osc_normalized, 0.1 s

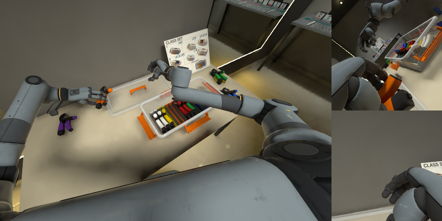R 625 -37 267, 34 62 -71, 94 -20 28, 44, tips 17 17 123, 26 77 125, 6 77 125, -13 40 67. L 587 269 159, 21 -44 -87, 1 89 -45, 54, tips 17 -13 124, 27 -86 125, 6 -81 125, -13 -42 57. Base. Camera 120 -14 660, 55 -11 -83, -20 -98 0

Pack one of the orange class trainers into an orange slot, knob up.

[0.000, 0.109, 0.023, 0.069, -0.012, -0.029, 0.08, 0.000, 0.000, 0.000, 0.000, 0.000, 0.000, 0.000, 0.000, 0.000, 0.000, 0.000, 0.000, 0.025, -0.163, 0.037, -0.069, -0.028, -0.054, 0.19, 0.000, 0.000, 0.000, 0.000, 0.000, 0.000, 0.000, 0.000, 0.000, 0.000, 0.000, 0.000, 0.000, 0.000, 0.000]
